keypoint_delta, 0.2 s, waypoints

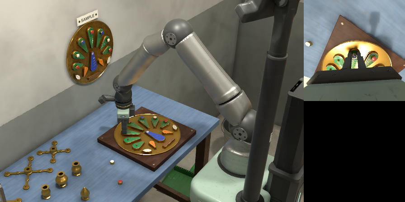R -113 1076 1408, 0 100 0, 0 0 100, 16. Camera 1124, 0 55 83, 100 0 0

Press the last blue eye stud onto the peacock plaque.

R500506500502500516502500484
